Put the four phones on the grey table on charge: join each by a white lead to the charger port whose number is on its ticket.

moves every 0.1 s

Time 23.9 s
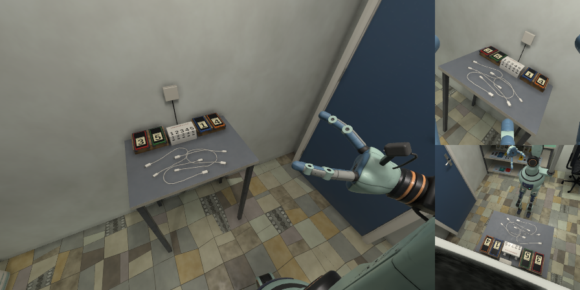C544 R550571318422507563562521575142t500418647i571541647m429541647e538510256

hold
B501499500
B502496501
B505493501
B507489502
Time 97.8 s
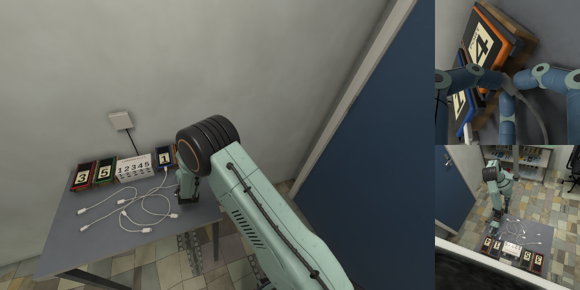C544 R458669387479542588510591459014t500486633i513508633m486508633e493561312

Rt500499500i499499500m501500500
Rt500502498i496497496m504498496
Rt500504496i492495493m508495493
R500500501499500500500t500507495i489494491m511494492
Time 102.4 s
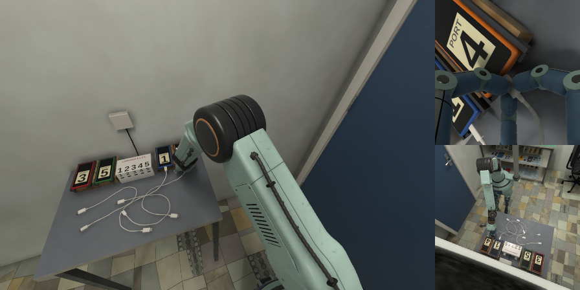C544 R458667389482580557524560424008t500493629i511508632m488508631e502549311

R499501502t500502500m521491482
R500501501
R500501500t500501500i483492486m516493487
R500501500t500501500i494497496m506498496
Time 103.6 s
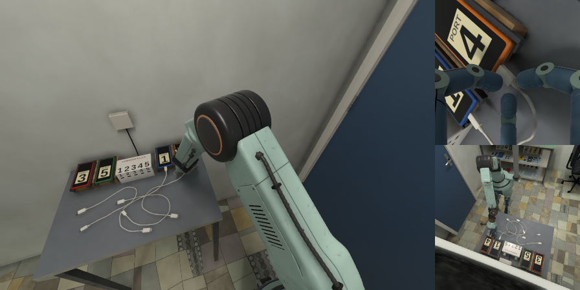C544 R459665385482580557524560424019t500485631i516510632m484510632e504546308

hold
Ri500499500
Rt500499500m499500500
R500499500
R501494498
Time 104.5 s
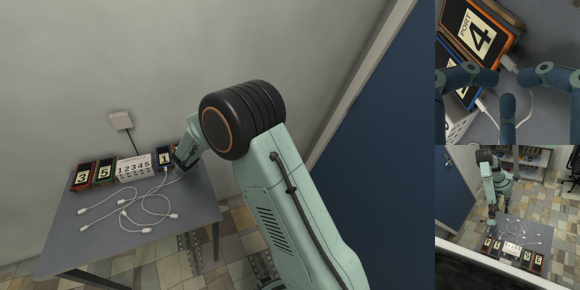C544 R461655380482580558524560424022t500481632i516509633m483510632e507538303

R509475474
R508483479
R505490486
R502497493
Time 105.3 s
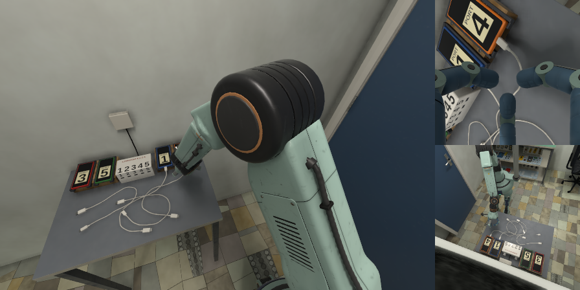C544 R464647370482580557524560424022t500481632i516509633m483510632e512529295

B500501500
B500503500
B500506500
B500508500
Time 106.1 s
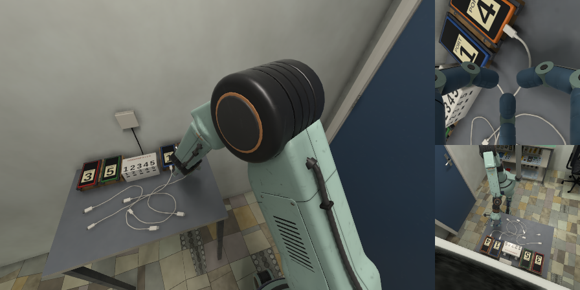C544 R464647370482580557524560424022t500481632i516509633m483510632e512529295

B500519500
B500521500
B501522500
B501524499
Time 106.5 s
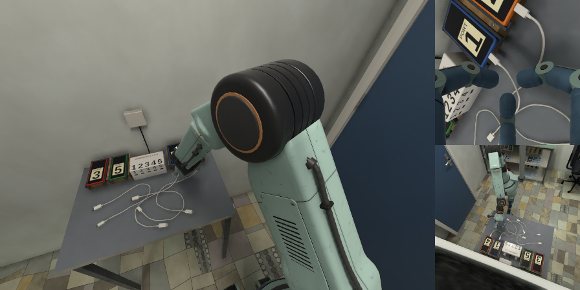C544 R464647370482580557524560424022t500481632i516509633m483510632e513529295

B501527499
B501529499
B500530500
B500531500
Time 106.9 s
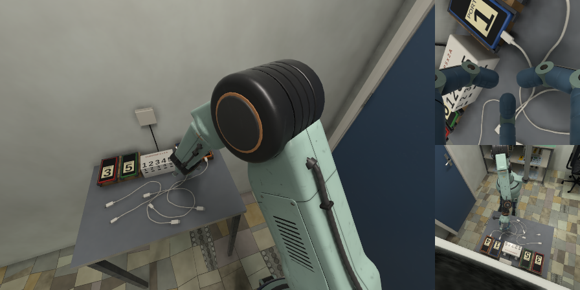C544 R464647370482580557524560424022t500481632i516509633m483510632e513529295

B501532499
B501534499
B501535499
B501537500
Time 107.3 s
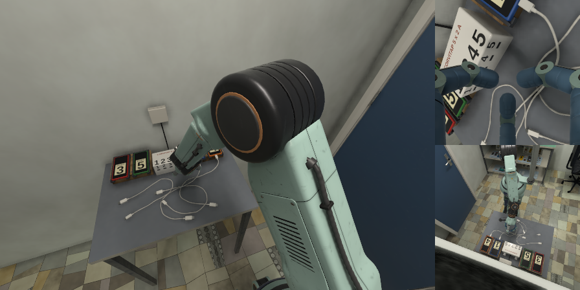C544 R464647370482580557524560424022t500481632i516509633m483510632e514529295

B501537500
B501538499
B501538499
B501539499
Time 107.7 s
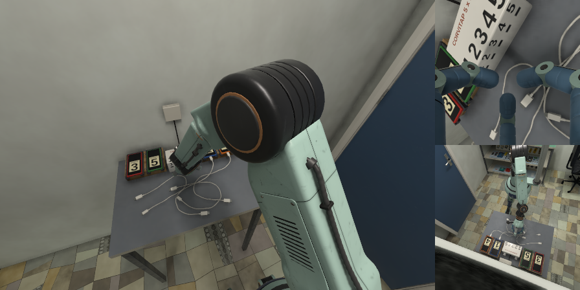C544 R464647370482580557524560424022t500481632i516509633m483510632e514529295

B501540499
B501541499
B501541499
B501541499
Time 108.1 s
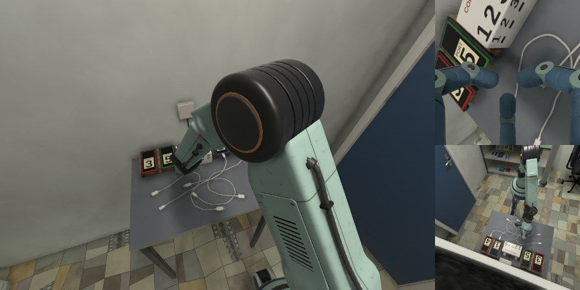C544 R464647370482580557524560424022t500481632i516509633m483510632e514529295

B501540500
B501540500
B501540499
B501539499
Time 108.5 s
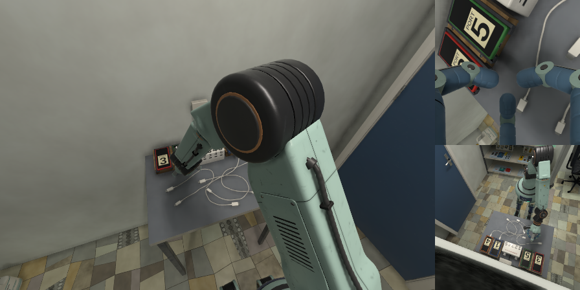C544 R464647370482580557524560424022t500481632i516509633m483510632e514529295

B501538499
B501538499
B501538499
B501537500
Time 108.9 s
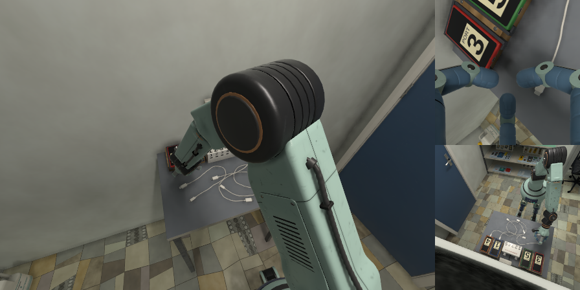C544 R464647370482580557524560424022t500481632i516509633m483510632e514529295

B501535500
B501533499
B501532499
B501531499
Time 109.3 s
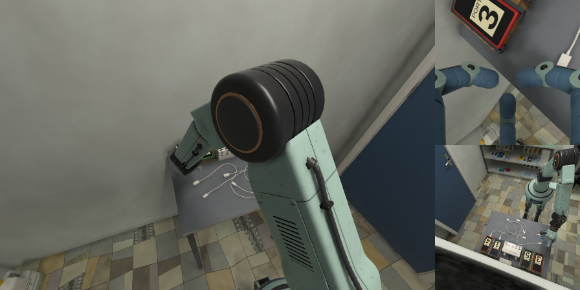C544 R464647370482580557524560424022t500481632i516509633m483510632e513529295

B501530499
B501528500
B501526500
B500524500
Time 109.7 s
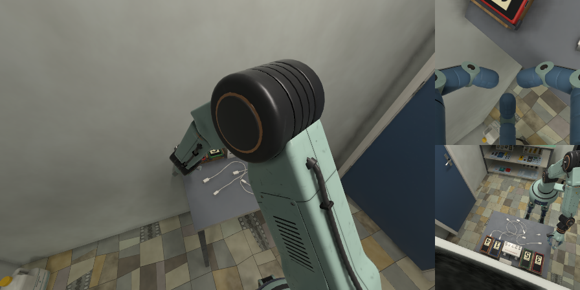C544 R464647370482580557524560424022t500481632i516509633m483510632e513529295

B500523499
B501521499
B501519500
B500516500
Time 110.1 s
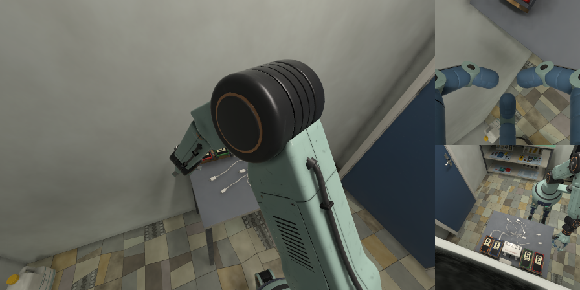C544 R464647370482580557524560424022t500481632i516509633m483510632e513529295

B500514500
B500512500
B500511500
B501508499
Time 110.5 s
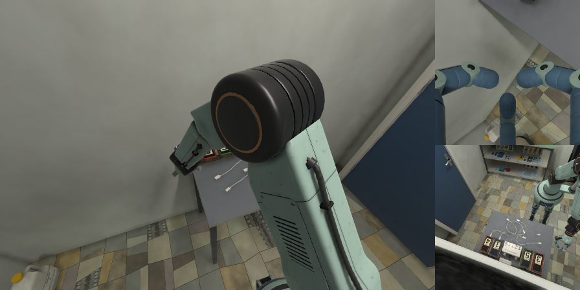C544 R464647370482580557524560424022t500481632i516509633m483510632e512529295

B501505499
B500503500
hold
hold
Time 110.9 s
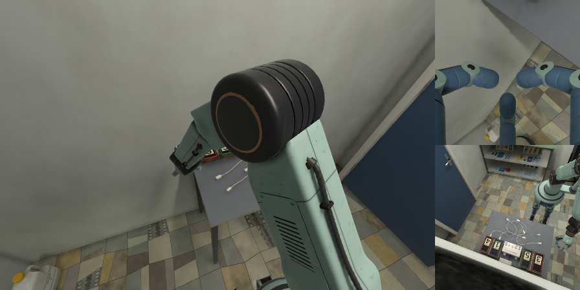C544 R464647370482580557524560424022t500481632i516509633m483510632e512529295

hold
hold
hold
hold
R502500500500504500500t500499500i501501500
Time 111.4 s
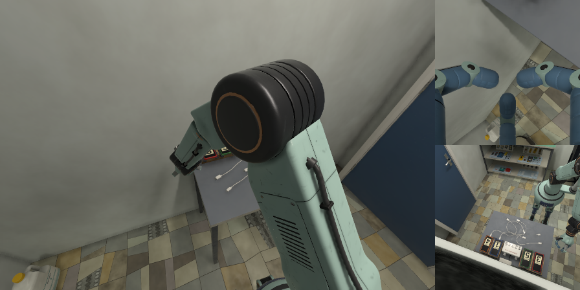C544 R464647370482580557524560424022t500481632i516509633m483510632e512529295

R504500500500508500500
R507500500499514500500
R510500501499520500500
R514500501499527499500
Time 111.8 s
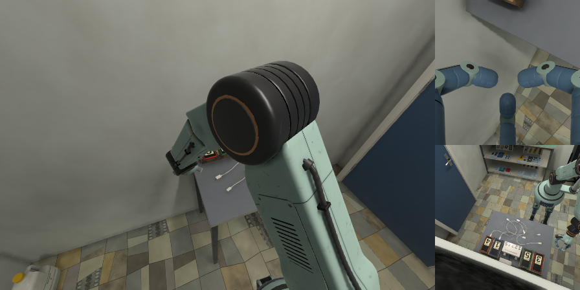C544 R467647371494580559507559420023t500480632i517510633m483510632e510530294

R516500500498533499500
R518500500498536500500
R519500501499537500500
R519500501499537500500
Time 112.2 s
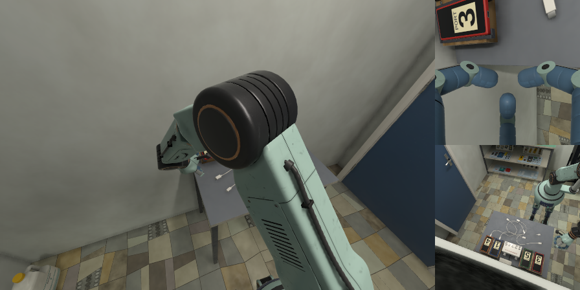C544 R476647370523582553466557425023t500480632i517510633m483510632e505534296

R519501501498537500500
R519500502498537500500
R520500503499538501500
R520500503499537501500
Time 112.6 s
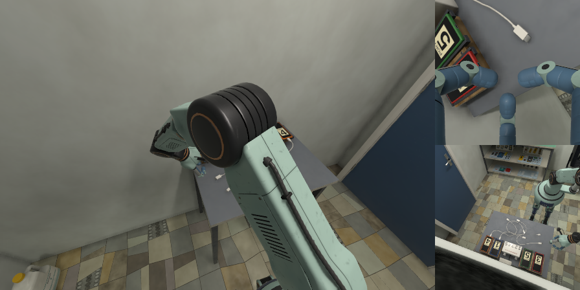C544 R485647370546583531430555454023t500480632i517510633m483510632e502540302

R521500503499537501500
R521500503499537501500
R521500503499536501500
R521500503500537501500
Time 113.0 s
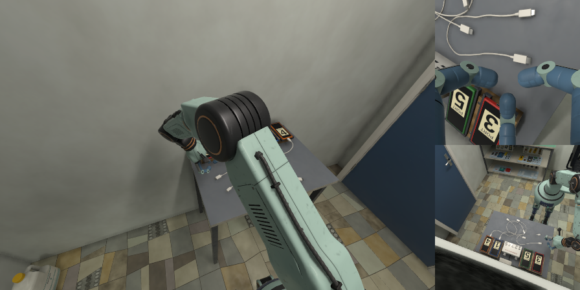C544 R494647370553585501415553498023t500480632i517510633m483510632e504548310

R522501502500537501500
R522500502500537502500
R522500502501537502500
R522500502501536501500
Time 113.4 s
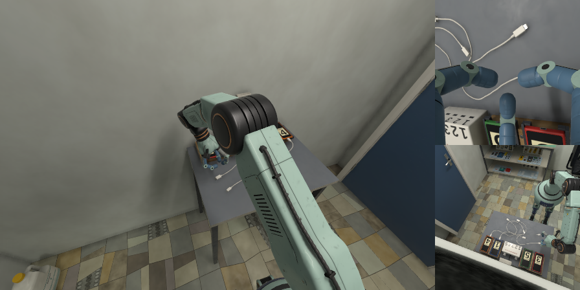C544 R503647370544586474426551544023t500480632i517510633m483510632e511552318

R523500502501537501500
R523500502501537501500
R523500501501536501500
R523500501501536501500
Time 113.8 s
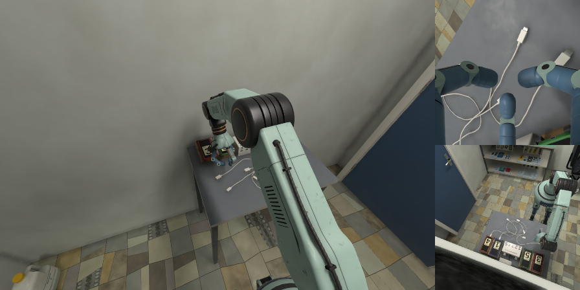C544 R512647370523587457460549578023t500480632i517510633m483510632e521554323

R523500501501537501500
R523500501502537501500
R523500500502536500500
R523499500502536500500
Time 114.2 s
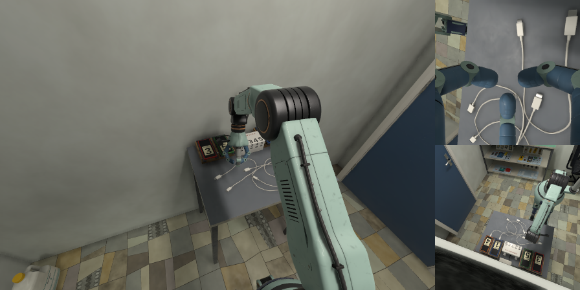C544 R522647370497589454507546588023t500480632i517510633m483510632e533550324

R523499500502537500500
R523500500502537500500
R523500499501537499500
R522499499501536499500
